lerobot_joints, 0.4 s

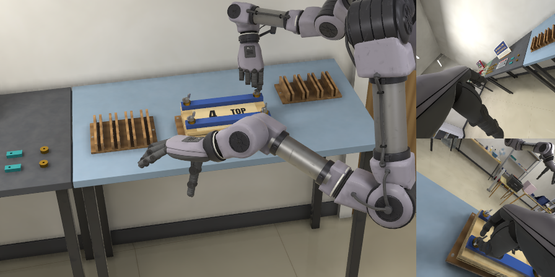R joints 28 18 57 47 -107 -121, 450 -354 127, 0 0 -100, -41 91 0, 2, tips 15 34 123, 21 58 125, 5 44 73, -11 40 65, -27 38 59. L joints -20 18 130 0 -50 0, 432 342 310, 41 23 -89, -91 21 -36, 96, tips 15 12 123, 26 -105 124, 5 -106 125, -16 -106 122, -40 -102 103. Torso joints 658. Base. Camera -85 1400 1264, 30 -75 -59, -94 -35 -3
{"right_j1.pos": 27.7, "right_j2.pos": 18.1, "right_j3.pos": 56.8, "right_j4.pos": 46.9, "right_j5.pos": -106.5, "right_j6.pos": -120.6, "right_grip.pos": 2, "right_thumb_x.pos": 15.2, "right_thumb_y.pos": 34.2, "right_thumb_z.pos": 123.1, "right_index_x.pos": 21.4, "right_index_y.pos": 58.1, "right_index_z.pos": 124.5, "right_middle_x.pos": 5.0, "right_middle_y.pos": 43.6, "right_middle_z.pos": 73.3, "right_ring_x.pos": -11.3, "right_ring_y.pos": 40.3, "right_ring_z.pos": 65.0, "right_little_x.pos": -27.0, "right_little_y.pos": 37.5, "right_little_z.pos": 58.9, "left_j1.pos": -20.2, "left_j2.pos": 18.0, "left_j3.pos": 130.0, "left_j4.pos": 0.0, "left_j5.pos": -49.7, "left_j6.pos": -0.1, "left_grip.pos": 100, "left_thumb_x.pos": 15.0, "left_thumb_y.pos": 12.0, "left_thumb_z.pos": 123.1, "left_index_x.pos": 25.9, "left_index_y.pos": -105.4, "left_index_z.pos": 124.4, "left_middle_x.pos": 5.0, "left_middle_y.pos": -106.2, "left_middle_z.pos": 125.3, "left_ring_x.pos": -16.1, "left_ring_y.pos": -106.3, "left_ring_z.pos": 121.7, "left_little_x.pos": -39.7, "left_little_y.pos": -102.0, "left_little_z.pos": 103.2, "t1.pos": 657.8, "forward.pos": 0.0, "left.pos": 0.0, "turn_left.pos": 0.0}

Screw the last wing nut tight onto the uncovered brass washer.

{"right_j1.pos": 18.6, "right_j2.pos": 22.6, "right_j3.pos": 68.3, "right_j4.pos": 58.0, "right_j5.pos": -92.7, "right_j6.pos": -95.7, "right_grip.pos": 7, "right_thumb_x.pos": 14.9, "right_thumb_y.pos": 30.2, "right_thumb_z.pos": 124.3, "right_index_x.pos": 21.4, "right_index_y.pos": 61.8, "right_index_z.pos": 125.9, "right_middle_x.pos": 5.0, "right_middle_y.pos": 43.9, "right_middle_z.pos": 73.4, "right_ring_x.pos": -11.4, "right_ring_y.pos": 40.4, "right_ring_z.pos": 65.8, "right_little_x.pos": -27.2, "right_little_y.pos": 37.5, "right_little_z.pos": 59.2, "left_j1.pos": -20.1, "left_j2.pos": 18.1, "left_j3.pos": 130.0, "left_j4.pos": 0.0, "left_j5.pos": -49.7, "left_j6.pos": 0.0, "left_grip.pos": 100, "left_thumb_x.pos": 15.0, "left_thumb_y.pos": 12.0, "left_thumb_z.pos": 123.1, "left_index_x.pos": 25.9, "left_index_y.pos": -105.4, "left_index_z.pos": 124.4, "left_middle_x.pos": 5.0, "left_middle_y.pos": -106.2, "left_middle_z.pos": 125.3, "left_ring_x.pos": -16.1, "left_ring_y.pos": -106.3, "left_ring_z.pos": 121.7, "left_little_x.pos": -39.7, "left_little_y.pos": -102.0, "left_little_z.pos": 103.2, "t1.pos": 657.7, "forward.pos": 0.1, "left.pos": 0.1, "turn_left.pos": 0.0}
